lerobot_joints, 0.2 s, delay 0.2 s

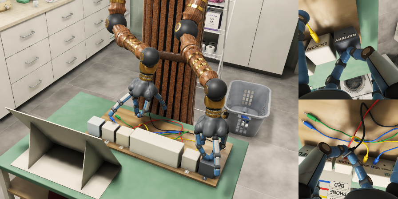R joints 13 13 -54 88 2 -96 -3, 552 3 966, 10 -12 -99, 72 70 -1, 6, tips 0 -14 178, 139 0 162, -1 11 177, -140 0 161. L joints -33 30 68 74 -26 -74 -100, 722 354 956, 19 8 -98, -35 94 1, 0, tips 0 8 179, 116 0 177, 0 -6 178, -115 0 177. Torso joints 694. Camera 1743 361 1854, -81 -21 -55, -28 96 5
{"right_j1.pos": 12.6, "right_j2.pos": 13.2, "right_j3.pos": -54.3, "right_j4.pos": 88.5, "right_j5.pos": 1.8, "right_j6.pos": -96.3, "right_j7.pos": -3.2, "right_grip.pos": 3, "right_thumb_x.pos": 0.0, "right_thumb_y.pos": -14.0, "right_thumb_z.pos": 177.8, "right_index_x.pos": 139.3, "right_index_y.pos": 0.0, "right_index_z.pos": 161.9, "right_middle_x.pos": -0.8, "right_middle_y.pos": 11.3, "right_middle_z.pos": 177.3, "right_ring_x.pos": -140.4, "right_ring_y.pos": 0.4, "right_ring_z.pos": 160.8, "left_j1.pos": -32.8, "left_j2.pos": 30.2, "left_j3.pos": 67.6, "left_j4.pos": 73.6, "left_j5.pos": -26.2, "left_j6.pos": -74.5, "left_j7.pos": -99.5, "left_grip.pos": 0, "left_thumb_x.pos": 0.0, "left_thumb_y.pos": 8.0, "left_thumb_z.pos": 178.7, "left_index_x.pos": 115.5, "left_index_y.pos": 0.2, "left_index_z.pos": 177.0, "left_middle_x.pos": -0.4, "left_middle_y.pos": -6.4, "left_middle_z.pos": 178.4, "left_ring_x.pos": -115.4, "left_ring_y.pos": 0.4, "left_ring_z.pos": 176.6, "t1.pos": 694.5}

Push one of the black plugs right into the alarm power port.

{"right_j1.pos": 1.8, "right_j2.pos": 24.6, "right_j3.pos": -56.4, "right_j4.pos": 77.9, "right_j5.pos": 11.2, "right_j6.pos": -90.3, "right_j7.pos": -13.3, "right_grip.pos": 0, "right_thumb_x.pos": 0.0, "right_thumb_y.pos": 12.5, "right_thumb_z.pos": 159.2, "right_index_x.pos": 139.3, "right_index_y.pos": 0.0, "right_index_z.pos": 162.4, "right_middle_x.pos": 0.2, "right_middle_y.pos": -24.1, "right_middle_z.pos": 149.5, "right_ring_x.pos": -140.2, "right_ring_y.pos": 0.4, "right_ring_z.pos": 160.9, "left_j1.pos": -32.1, "left_j2.pos": 30.2, "left_j3.pos": 67.7, "left_j4.pos": 71.8, "left_j5.pos": -25.7, "left_j6.pos": -73.3, "left_j7.pos": -99.7, "left_grip.pos": 0, "left_thumb_x.pos": 0.0, "left_thumb_y.pos": 1.4, "left_thumb_z.pos": 175.5, "left_index_x.pos": 115.6, "left_index_y.pos": 0.2, "left_index_z.pos": 176.7, "left_middle_x.pos": -0.2, "left_middle_y.pos": 3.1, "left_middle_z.pos": 173.2, "left_ring_x.pos": -116.2, "left_ring_y.pos": 0.4, "left_ring_z.pos": 176.5, "t1.pos": 693.5}
